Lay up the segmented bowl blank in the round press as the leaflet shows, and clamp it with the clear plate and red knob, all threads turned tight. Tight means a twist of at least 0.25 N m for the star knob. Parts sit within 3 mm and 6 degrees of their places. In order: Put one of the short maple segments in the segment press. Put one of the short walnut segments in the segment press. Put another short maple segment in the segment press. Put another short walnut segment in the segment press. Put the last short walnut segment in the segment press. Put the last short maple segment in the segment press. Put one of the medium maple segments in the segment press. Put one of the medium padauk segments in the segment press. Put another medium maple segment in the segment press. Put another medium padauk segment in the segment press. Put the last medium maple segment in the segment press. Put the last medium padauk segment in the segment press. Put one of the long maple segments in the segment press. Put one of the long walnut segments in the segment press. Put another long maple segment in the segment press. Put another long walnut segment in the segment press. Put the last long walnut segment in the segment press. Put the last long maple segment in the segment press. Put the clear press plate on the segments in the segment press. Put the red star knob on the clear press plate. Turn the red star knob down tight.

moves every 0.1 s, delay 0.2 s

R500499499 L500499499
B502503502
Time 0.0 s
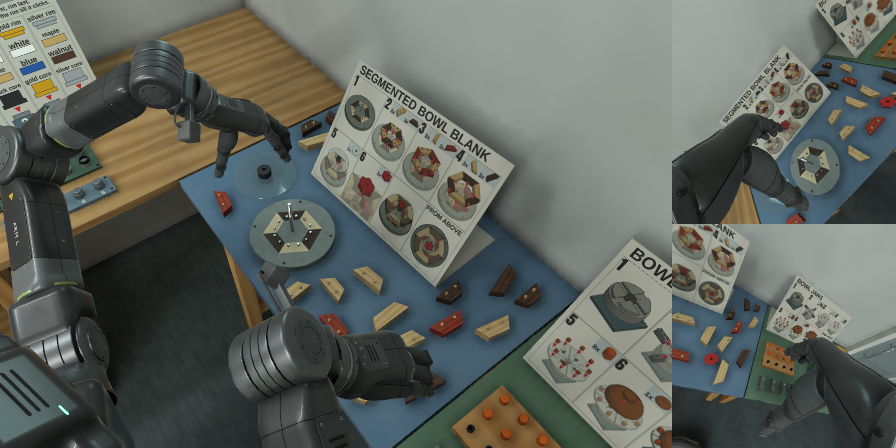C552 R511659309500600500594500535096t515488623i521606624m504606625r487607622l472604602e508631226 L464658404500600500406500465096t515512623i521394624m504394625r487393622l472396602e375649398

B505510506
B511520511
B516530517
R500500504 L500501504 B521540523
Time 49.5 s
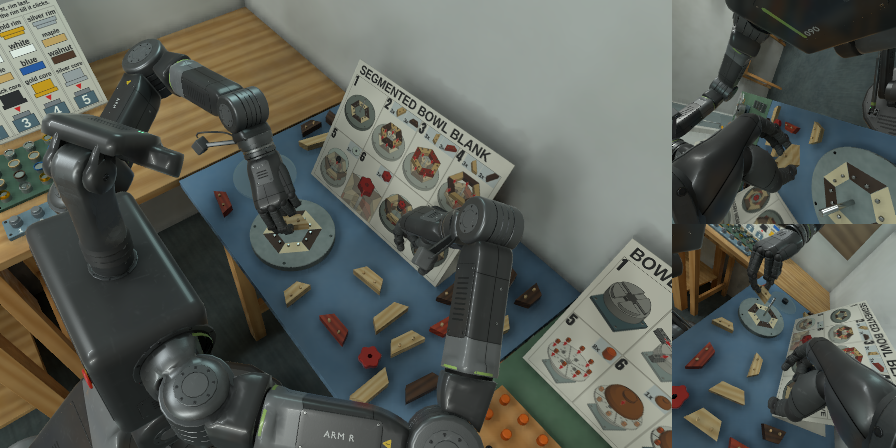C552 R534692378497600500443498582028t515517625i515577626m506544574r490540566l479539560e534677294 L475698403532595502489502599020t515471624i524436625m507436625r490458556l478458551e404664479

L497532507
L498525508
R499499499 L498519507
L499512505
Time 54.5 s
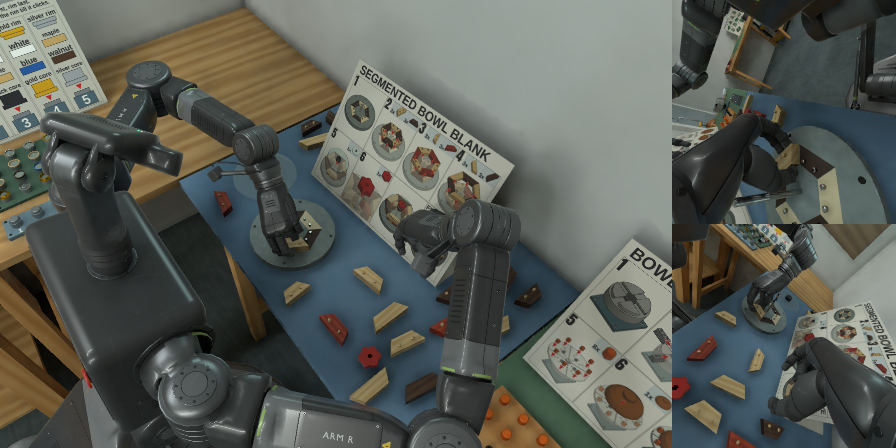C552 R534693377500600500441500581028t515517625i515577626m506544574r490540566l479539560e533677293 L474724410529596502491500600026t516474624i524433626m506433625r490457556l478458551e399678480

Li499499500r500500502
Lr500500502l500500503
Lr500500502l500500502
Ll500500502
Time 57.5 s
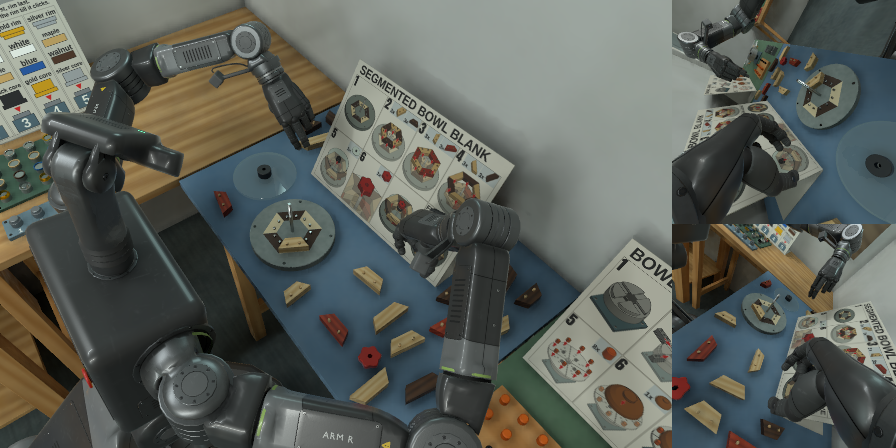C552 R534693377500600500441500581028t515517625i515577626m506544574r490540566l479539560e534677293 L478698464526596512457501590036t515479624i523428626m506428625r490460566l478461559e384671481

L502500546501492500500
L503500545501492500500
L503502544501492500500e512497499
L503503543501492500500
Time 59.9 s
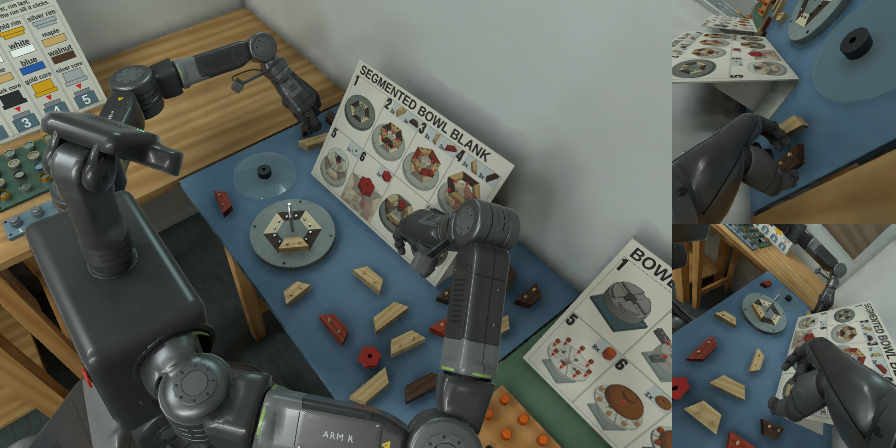C552 R534693377500600500441500581028t515517625i515577626m506544574r490540566l479539560e533677293 L480726507522596519436500576036t515479624i523428626m506428625r490460566l478461559e389681481

hold
hold
hold
Lt500495500i500506500m500505500
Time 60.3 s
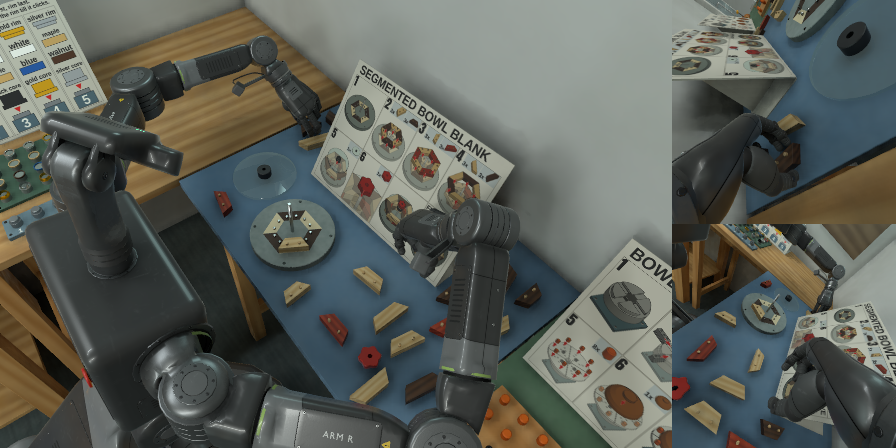C552 R534693377500600500441500581028t515517625i515577626m506544574r490540566l479539560e533677293 L480729507522596519436500576036t515479624i523428626m506428625r490460566l478461559e389682481

hold
Lt500495500i500506500m500505500
Lt500496500i500506500m500505500
Lt500496500i500506500m500505500
Lt500501500i500501500m500505500
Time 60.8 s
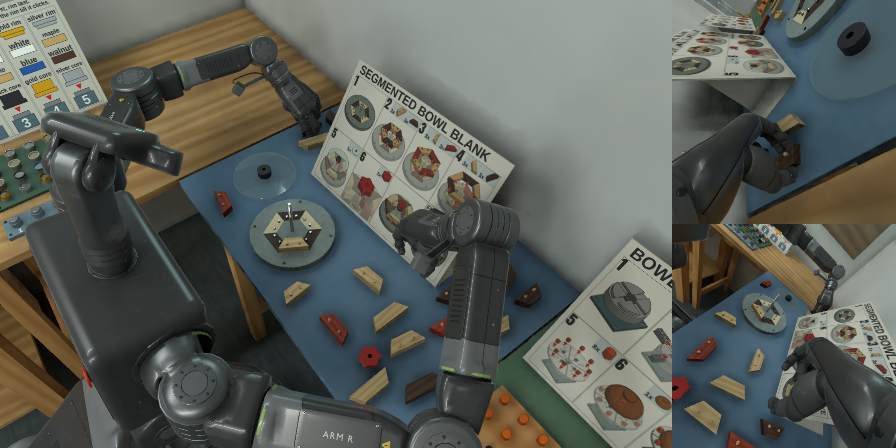C552 R534693377500600500441500581028t515517625i515577626m506544574r490540566l479539560e533677293 L480729507522596519436500576025t515474624i523434626m506433625r490460566l478461559e389682481

Lt500495499i500504499m500502499
Lt501483495i499508497m499506497r500500498l501500499
Lt503472491i498513496m499510495r500500497l501500497
Lt503471490i498514495m499512495r500500497
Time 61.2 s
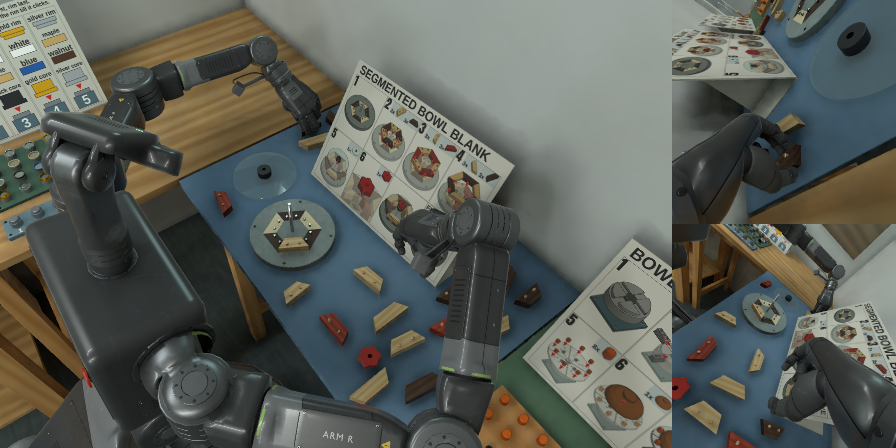C552 R534693377500600500441500581028t515517625i515577626m506544574r490540566l479539560e533677293 L480729507522596519436500576023t515475625i524436626m506436626r490460566l478461559e389682481

Li498515495m500513495r500500497l501500497
L500495499t503472490r500500497
L500488499l500500498
L500479498m499513494r500500497l500500498
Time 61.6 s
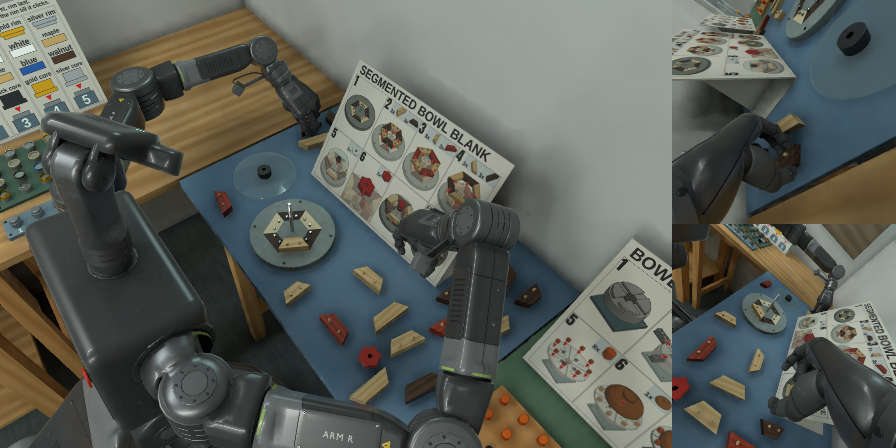C552 R534693377500600500441500581028t515517625i515577626m506544574r490540566l479539560e533677293 L480729507522596519436500576020t515472624i524437626m506436625r490460562l479461556e389682481

L499472496
L496468489500499500500r500499497l500499498e493485500
L492466478500497500500
L489467468500496500500
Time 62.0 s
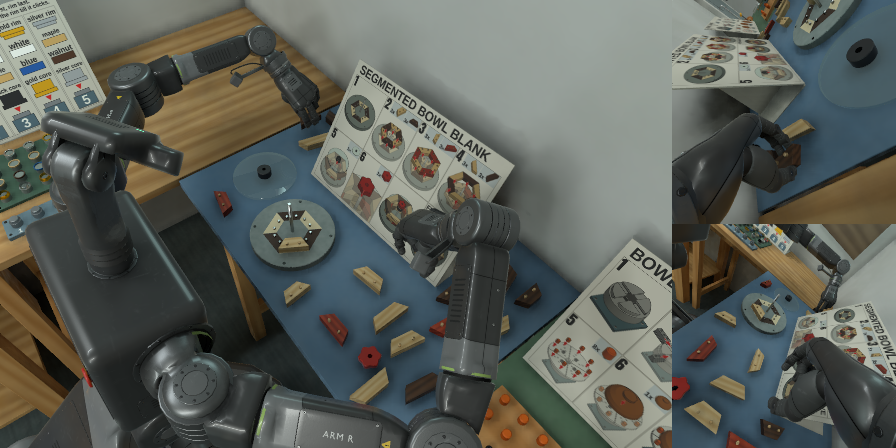C552 R534693377500600500441500581028t515517625i515577626m506544574r490540566l479539560e533677293 L480722507522596519436500576020t515472624i524437626m507436625r490460559l479461553e389680481

L488474462500496500500r500499499l500499499
L489475459500495500500
L489477458499495500500
L492478458499495500500t504472490r499499499
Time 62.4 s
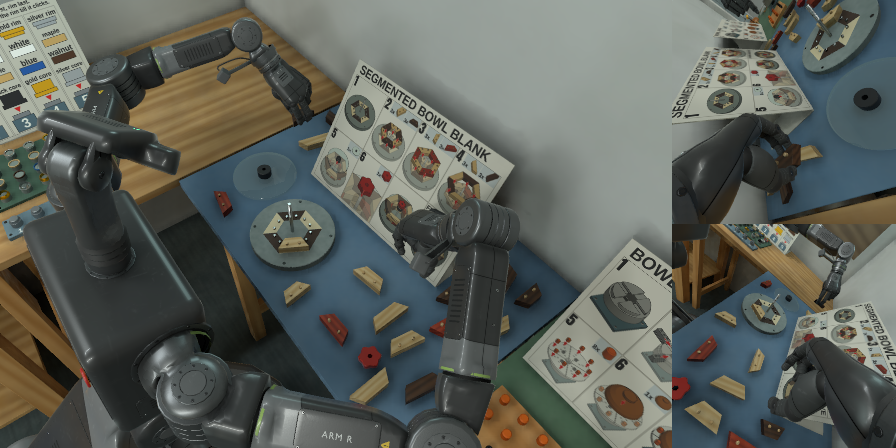C552 R534693377500600500441500581028t515517625i515577626m506544574r490540566l479539560e533677292 L476708493521595521431499573020t515472624i524437626m507437625r490459557l478459552e380674481

L496482457499495500500
L500485455500495500500e498491499
L503488455500494501500
L507489454499493500500
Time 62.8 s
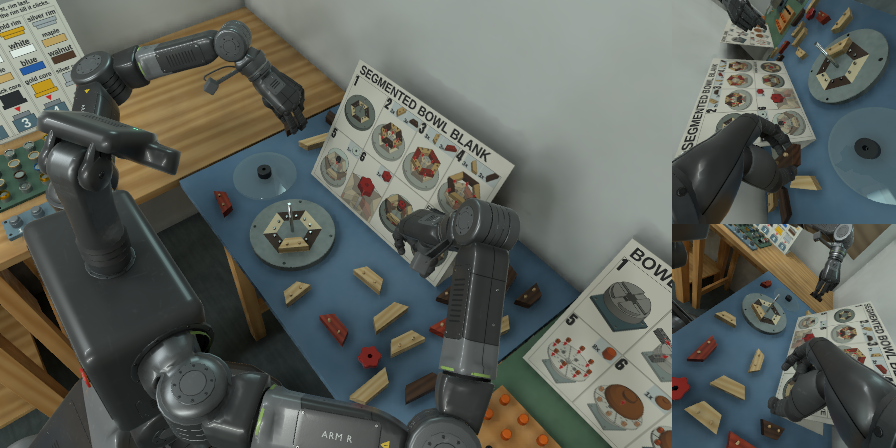C552 R534693377500600500441500581028t515517625i515577626m506544574r490540566l479539560e533677293 L474701478520596522426500568020t515472624i524437626m507437625r490458556l478459551e374672480

L510492454499493500500
L513494454499494500500e522489501
L514496453500494500500
L514497453500493500500
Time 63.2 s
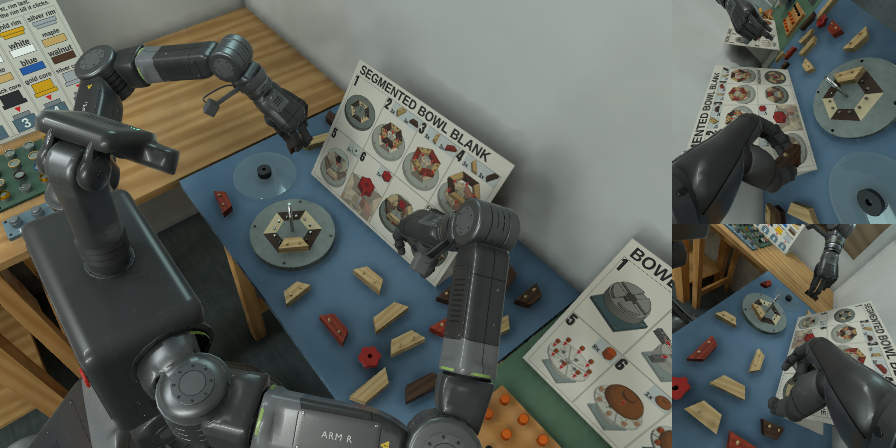C552 R534693377500600499441500581028t515517625i515577626m506544574r490540566l479539560e533676293 L477696457517596523420500560020t515472624i524437626m507437625r490458556l478459551e377668480

L514496453500493499500
L515495453499493499500e537482495
L515495453499493500500
L515495455500493500500
